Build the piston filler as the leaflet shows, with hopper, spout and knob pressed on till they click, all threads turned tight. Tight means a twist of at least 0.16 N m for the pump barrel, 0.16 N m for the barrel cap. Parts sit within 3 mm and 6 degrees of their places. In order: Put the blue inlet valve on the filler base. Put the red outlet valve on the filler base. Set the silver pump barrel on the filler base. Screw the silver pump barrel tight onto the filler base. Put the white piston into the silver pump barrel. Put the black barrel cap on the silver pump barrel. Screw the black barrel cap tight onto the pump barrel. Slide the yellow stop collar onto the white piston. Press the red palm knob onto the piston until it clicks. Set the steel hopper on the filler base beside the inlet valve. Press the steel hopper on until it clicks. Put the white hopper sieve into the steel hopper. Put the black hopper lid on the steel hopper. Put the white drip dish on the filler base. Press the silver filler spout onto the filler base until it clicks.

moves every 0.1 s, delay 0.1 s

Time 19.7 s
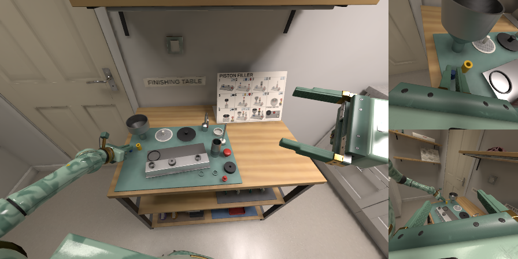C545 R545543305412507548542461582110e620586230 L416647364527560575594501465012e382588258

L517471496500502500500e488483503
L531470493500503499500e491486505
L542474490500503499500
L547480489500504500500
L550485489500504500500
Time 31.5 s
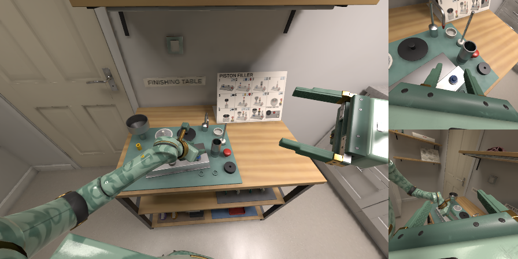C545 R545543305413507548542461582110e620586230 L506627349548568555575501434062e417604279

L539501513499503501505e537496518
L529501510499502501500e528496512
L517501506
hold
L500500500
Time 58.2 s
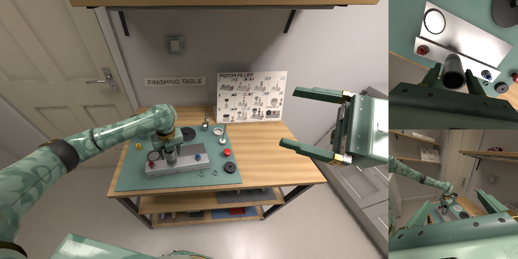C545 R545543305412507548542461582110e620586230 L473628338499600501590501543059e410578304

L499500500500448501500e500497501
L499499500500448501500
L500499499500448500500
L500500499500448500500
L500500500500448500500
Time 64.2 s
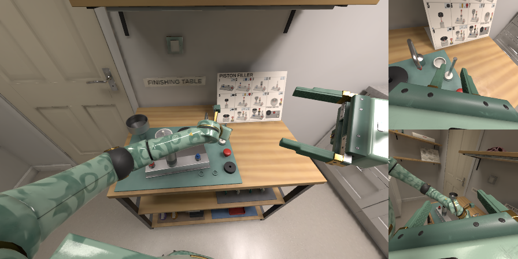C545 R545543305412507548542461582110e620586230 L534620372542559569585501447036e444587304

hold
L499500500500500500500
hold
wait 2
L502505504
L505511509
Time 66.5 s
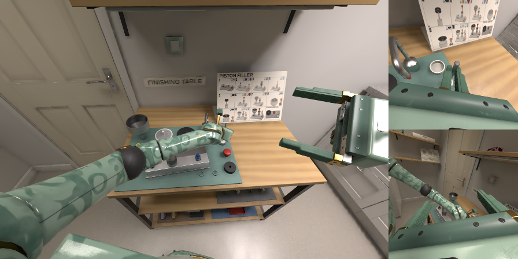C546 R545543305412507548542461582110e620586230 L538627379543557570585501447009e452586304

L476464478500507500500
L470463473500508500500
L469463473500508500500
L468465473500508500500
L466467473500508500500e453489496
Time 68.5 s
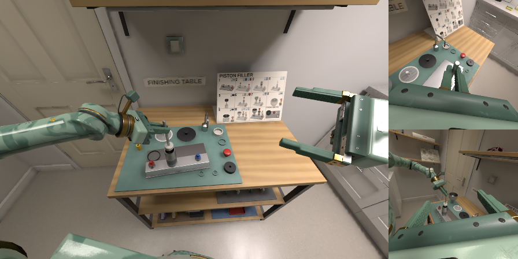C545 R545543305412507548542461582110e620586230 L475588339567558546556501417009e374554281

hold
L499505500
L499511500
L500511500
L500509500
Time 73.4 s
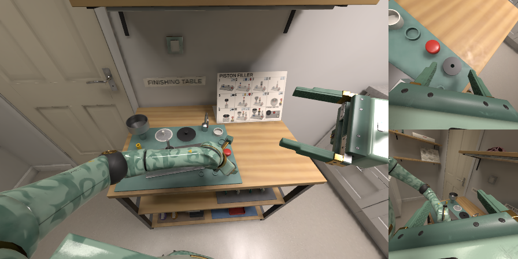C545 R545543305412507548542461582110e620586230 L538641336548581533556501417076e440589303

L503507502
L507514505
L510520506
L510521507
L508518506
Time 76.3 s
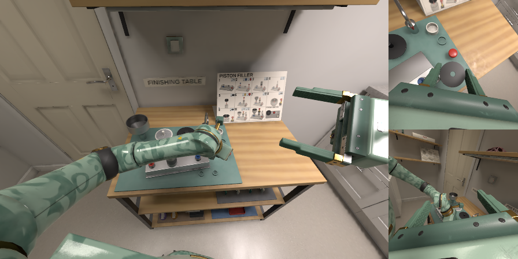C545 R545543305412507548542461582110e620586230 L525616340536580548580501440056e435587305

L453464502500484501500
L449470502500485501500
L445477502499485501500
L443483502499484501500e464490496
L443491501500485501500
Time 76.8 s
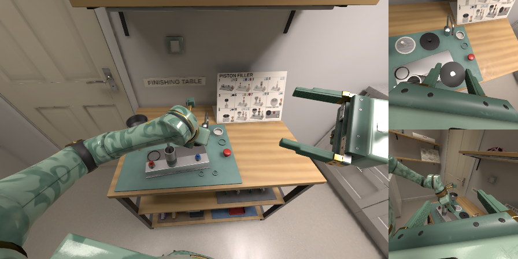C545 R545544305412507548542461582110e620586230 L500599340522580556593501463056e420581306

L446496501500486501500
L457499501500489501500
L470501501500492500500
L484501500
hold
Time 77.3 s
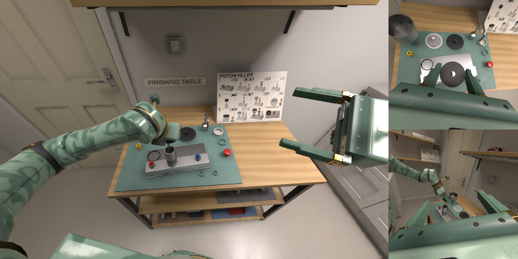C545 R545543305412507548542461582110e620586230 L475596341509580560599501484056e403577301

L499500500499499501500
hold
L500500500500500500500
hold
L500499499
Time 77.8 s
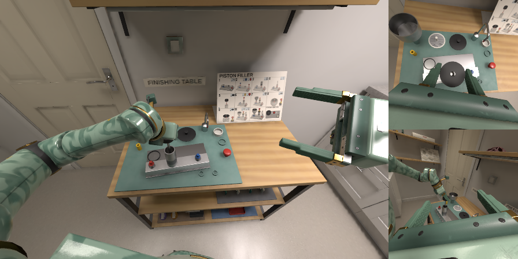C545 R545543305412507548542461582110e620586230 L474596341507580559599501486056e402576300

L500500499
L500505500
L499510501
L499514501
L499514500
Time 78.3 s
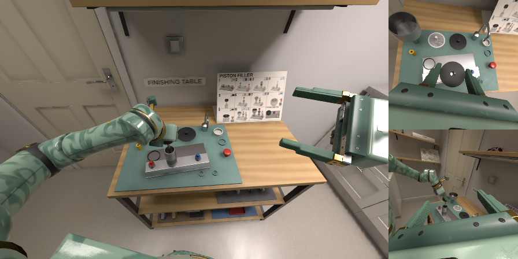C545 R545543305412507548542461582110e620586230 L474598341508580559599501486056e402577299

L500512499
L500509500501500500500
L500508500
L499507500
hold
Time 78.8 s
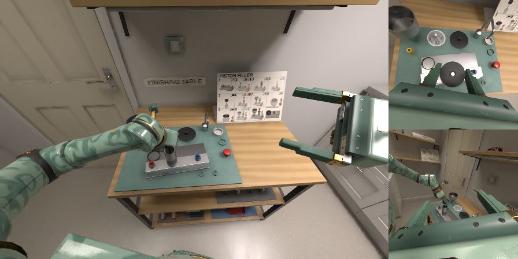C545 R545543305412507548542461582110e620586230 L474605341508580560599501486056e401580297

hold
hold
L500509499
L500518499
L500522500
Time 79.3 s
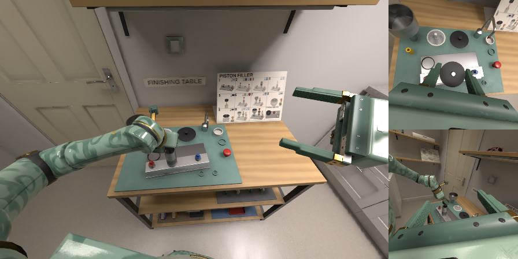C545 R545543305412507548542461582110e620586230 L474607341508580560599501486056e400581296

L500521500
L500517500
L500511500500500500514
L499505500
hold
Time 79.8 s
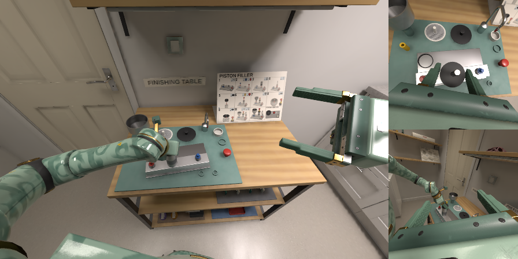C545 R545543305412507548542461582110e620586230 L474617341507580559599501486070e400584293

L500501499496500500500
L500501499492500501500e505500504
L500502499488500502500
L500503497485500502500
L499502497483500502500
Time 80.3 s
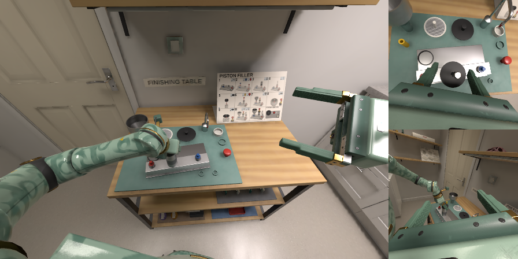C545 R545543305412507548542461582110e620586230 L474618341506586551599501486070e401584294

L499502497482500503500
L500502497482500503500
L500501497482500503500
L499501497483500503500
L499500497484500502500
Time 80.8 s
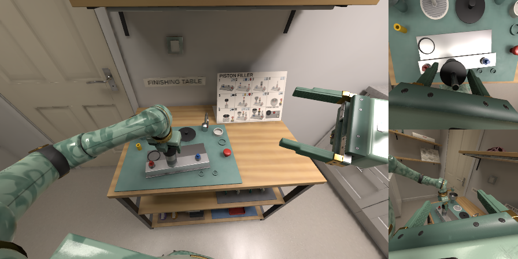C545 R545543305412507548542461582110e620586230 L473620339502598521599501486070e406579301

L500500498488499501500
L500500499491496501500
L500500499495477500500
L500499499499457500500e499494503
L499500499500446500500
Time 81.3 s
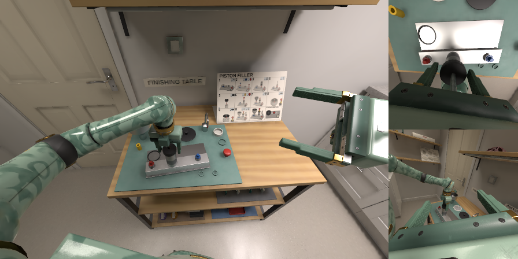C545 R545543305412507548542461582110e620586230 L473620339499600501600501500070e410575306

L500499500500444500500
L500499500500444500500
L500499500500445500500e498494502
L500500500500445500500
L500500500500444500500
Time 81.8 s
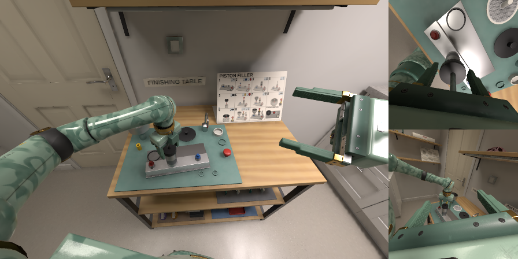C545 R545543305412507548542461582110e620586230 L473620339499600501553500585070e408571307

L500499500500444499500
L499499499500444499500
L499500499499445499500
L500500499499445500500e500495502
L500499500499444500500
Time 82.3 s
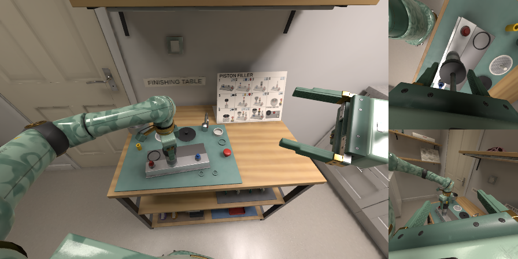C545 R545544305412507548542461582110e620586230 L473620339499600501455499589070e407566309

L501499500500448500500
L500499500500467500500
L500500499500488500500
hold
hold
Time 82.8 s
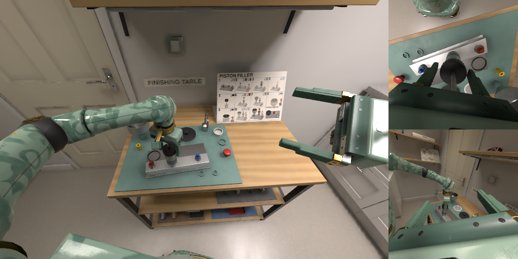C545 R545544305412507548542461582110e620586230 L473620339499600501408499538070e407564310

L500499500500478500500
L500499500500454499500
L499500500500445499500
L499500499500445500500e499497501
L500500499500444500500
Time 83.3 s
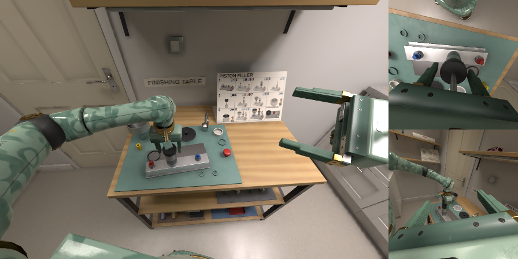C545 R545544305412507548542461582110e620586230 L473620339499600501401499487070e407561310

L501499499500448500460
L500499500500468500460
L500499500500493500460
L500500500500522500490
L500500500500544500490
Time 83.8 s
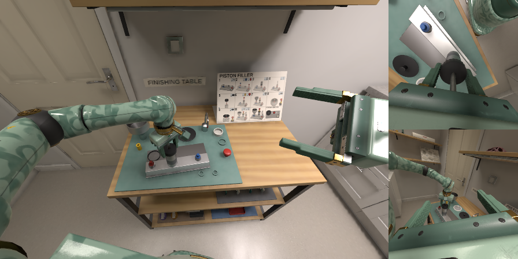C545 R545543305412507548542461582110e620586230 L473620339499600501431500428057e407559311

L500500500500554500490
L500500500500557500500
L500500500500557500500
L500500500500556500500
L500500500500556500500e501510497
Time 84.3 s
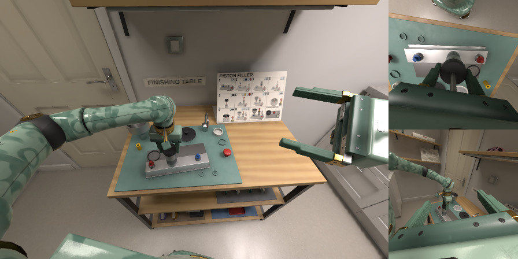C545 R545543305412507548542461582110e620586230 L473620339499600501401499513057e407562310

L500500500500556500500
L500500500500556500500
L499500500501557500500
L499500500501557500500
L499500500501556501500e502509497
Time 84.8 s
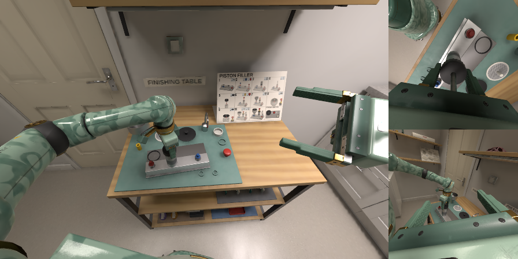C545 R545543305412507548542461582110e620586230 L473620338499600501461499592057e407567309

L499500501501556500500
L499500501501556500500
L499500501501556500500
L499500501501557500500e503510496
L499500501501557500500
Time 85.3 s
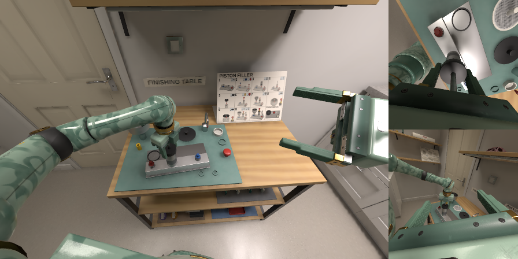C545 R545543305412507548542461582110e620586230 L473620338499600500559501580057e408571307

L499500501501556500500
L499500501501556500500
L499500501501556500500
L500500501501556500500e503511495
L500500501501556499500
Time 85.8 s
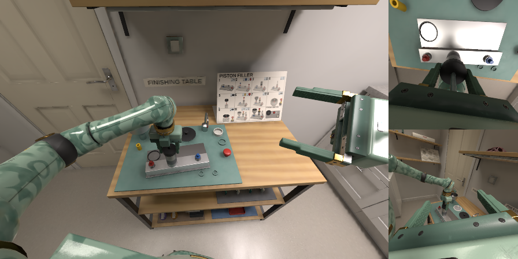C545 R545543305412507548542461582110e620586230 L473620338499600500599501489057e410575306

L500500501501557499500
L500500501501557499500
L500500501501556499500e505512494
L500500501500552500500
L500500501500533500500
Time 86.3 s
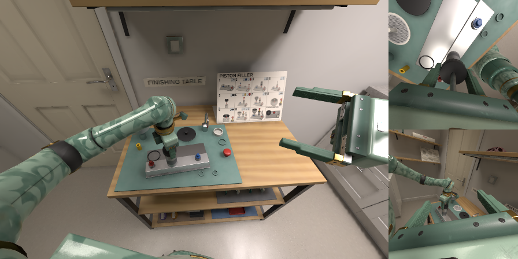C545 R545543305412507548542461582110e620586230 L473620338499600501541501409057e412580303

L500500501500513499500
hold
hold
L500499501500498500512
L500499501500493500500
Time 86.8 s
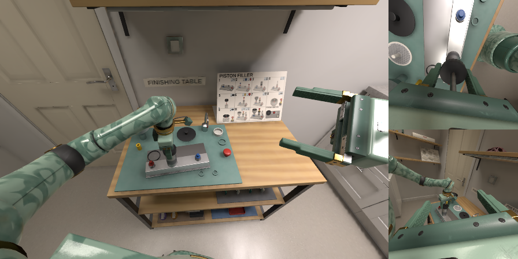C545 R545543305412507548542461582110e620586230 L473620339499600501511501401057e413582303

L500500500500475499500
L500500499500455499500e496495502
L500499499500446500500
L500499499500444500500
L500499500500444500500
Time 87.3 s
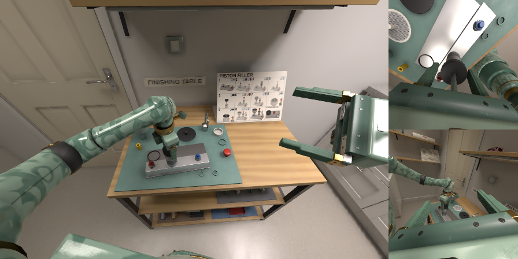C545 R545543305412507548542461582110e620586230 L473620339499600501562501422069e411579304

L500500500500444500500e497493503
L500500500500445499500
L500499500500445499500
L500499499500444500500
L500500499499444500500e499493503
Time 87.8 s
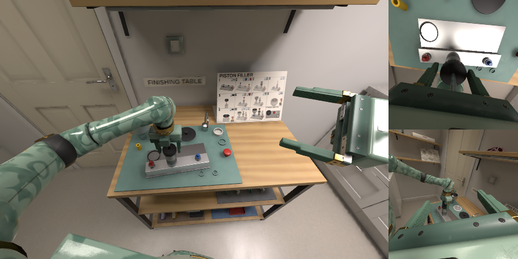C545 R545543305412507548542461582110e620586230 L473620339499600501599500513069e409574306

L500500499499444500500
L500499500500444500500
L500499500500445500500
L500499499500445500500
L500500499500444500500e498495502
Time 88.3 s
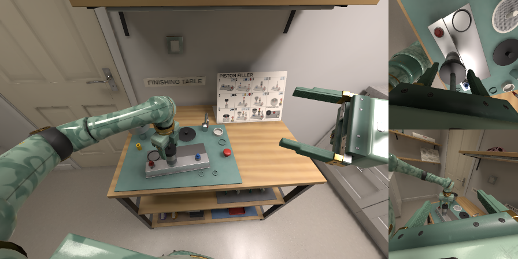C545 R545543305412507548542461582110e620586230 L473620339499600501539500592069e408570308

L500500500500444499500
L500500500500444499500
L500499500500445500500
L500499499499445500500
L500499499499444499500e499495501
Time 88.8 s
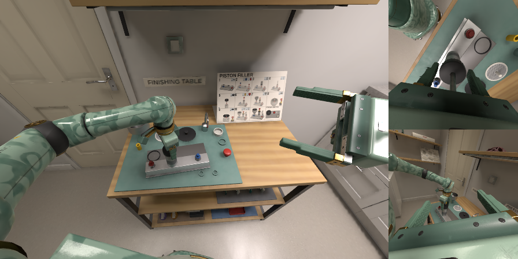C545 R545543305412507548542461582110e620586230 L473620339499600501441498581069e407566309

L500499500500444499500
L500500500500444500500
L500500500500444500500
L500500499500444500500
L499499499500445500500
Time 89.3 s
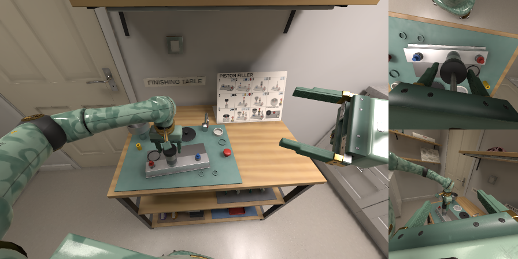C545 R545543305412507548542461582110e620586230 L473621339499600501400499491069e407562310

L500499499500449499460
L500499500500468499460
L500500500500492500460
L500500500500522500490e502506499
L500500500500545500490
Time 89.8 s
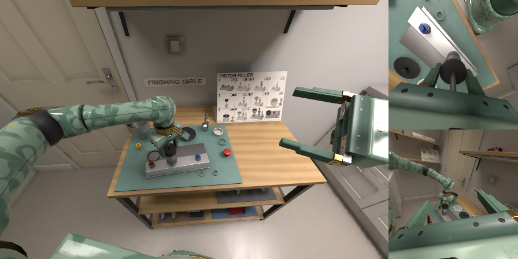C545 R545543305412507548542461582110e620586230 L473620339499600501428500430056e407559311

L500500500500555500490
L500500500500557500500
L500500500500556500500
L500500500500556500500
L500500500500556500500e502510497
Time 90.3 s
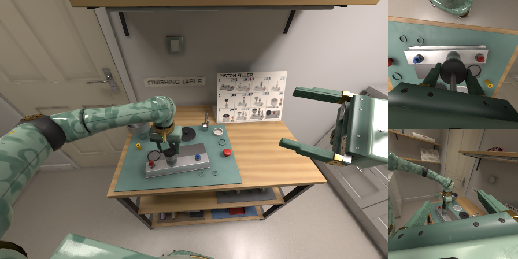C545 R545543305412507548542461582110e620586230 L473620339499600501401499517056e407563310

L500500500501556500500
L499500500501556500500
L499500500501557501500
L499500500501557501500
L499500500501556500500
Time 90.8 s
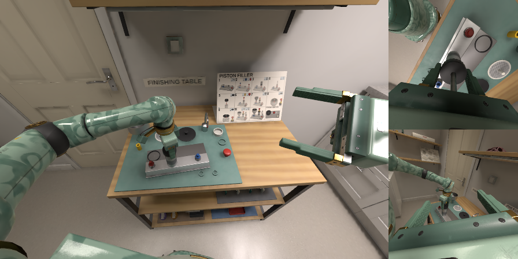C545 R545543305412507548542461582110e620586230 L473621338499600500465499594056e407567308

L499500501501556500500e502510496
L499500501501556500500
L499500501501556500500
L499500501501557500500
L499500501501557500500
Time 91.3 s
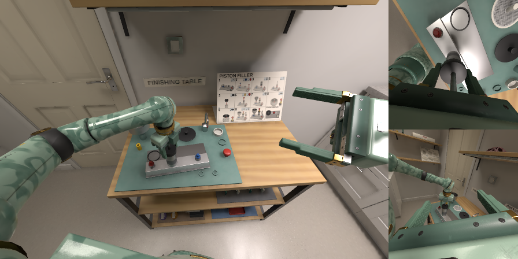C545 R545543305412507548542461582110e620586230 L473621338499600500563501578056e409571307

L499500501501556500500e502511495
L499500501501556500500
L499500501501556499500
L500500501501556499500
L500500501501557499500
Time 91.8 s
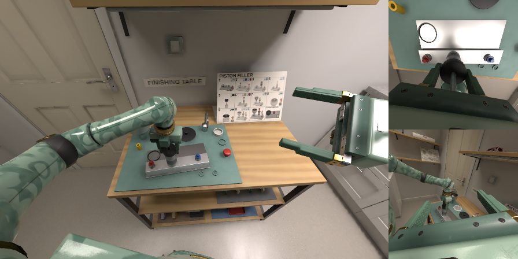C545 R545543305412507548542461582110e620586230 L473621338499600500599501485056e410576305

L500500501501557499500e504512495
L500500501501556499500
L500500501500556499500
L500500501500553500500
L500500501500533500500e504507496
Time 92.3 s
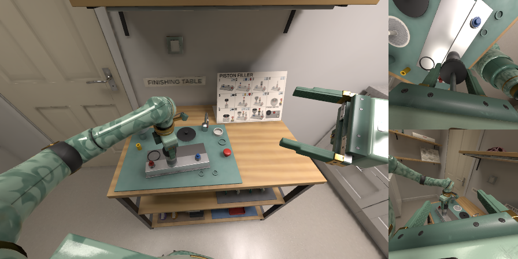C545 R545543305412507548542461582110e620586230 L473621338499600501537501407056e412580303

L500500501500512500500
hold
hold
L500500501500498500512
L500500501500494500500
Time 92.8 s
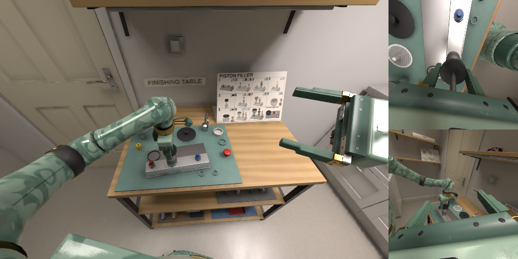C545 R545543305412507548542461582110e620586230 L473621339499600501507501400056e413582302

L500500500500478500500
L500499499500460500500
L500499499500451499500
L500500500500450499500e497494503
L500499500500450500500
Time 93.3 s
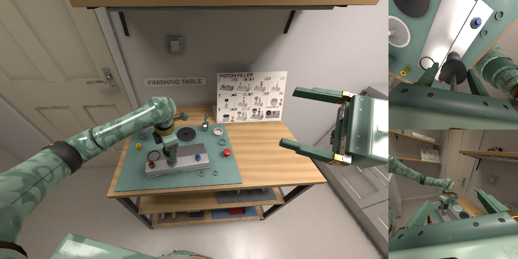C545 R545543305412507548542461582110e620586230 L473621339499600501554501416068e411579304

L500499499500450500500
L500499499500451500500
L500500499500451500500e498495502
L500500500500450499500
L500500500499450499500
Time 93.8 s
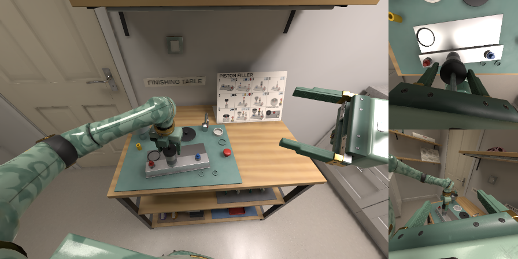C545 R545543305412507548542461582110e620586230 L473621339499600501600501492068e410575305

L500499500499450500500
L500499500500450500500
L500499499500450500500e498495502
L500499499500454500460
L500500500500472500460
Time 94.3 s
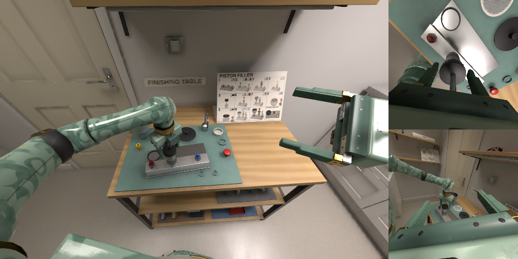C545 R545543305412507548542461582110e620586230 L473621339499600501566500575068e408571307

L500500500500494500460
L500500500500519500490
L500500500500539500490
L500500500500548500490
L500500500500549500500
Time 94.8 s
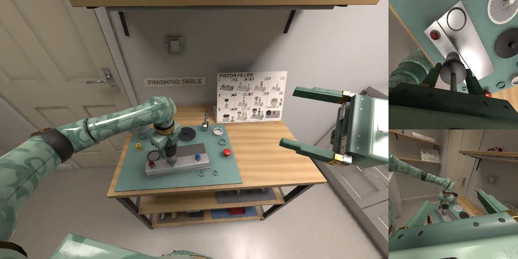C545 R545543305412507548542461582110e620586230 L473621338499600501568500573057e409571307

L500500500500549500500e503509496
L500500500500549500500
L500500500500549500500
L500500500500549500500
L500500500500549500500e503509496
